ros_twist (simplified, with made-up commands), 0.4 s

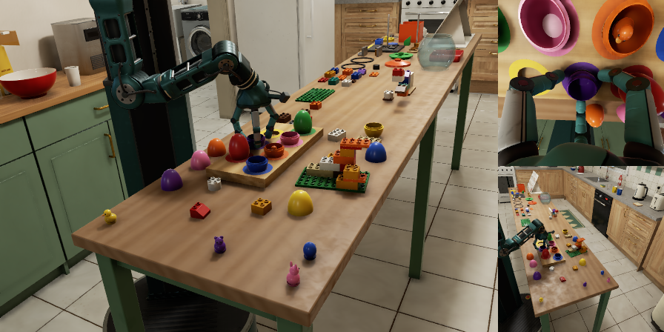R 88 313 46, 0 0 -100, 50 -86 0, 61, tips 0 -38 152, 34 20 152, -35 20 152. Base. Camera 1240 278 487, -91 1 -41, 4 100 -8

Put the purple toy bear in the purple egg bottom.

twist: {linear: {x: 0.011, y: 0.003, z: 0.022}, angular: {x: 0.00, y: 0.00, z: -0.02}}
gripper: {position: 0.057}
thumb: {thumb_x: 0.000, thumb_y: 0.012, thumb_z: 0.000}
index: {index_x: -0.014, index_y: -0.008, index_z: 0.000}
middle: {middle_x: 0.011, middle_y: -0.006, middle_z: 0.000}
cmd_vel: {linear: {x: 0.000, y: 0.000}, angular: {z: 0.000}}
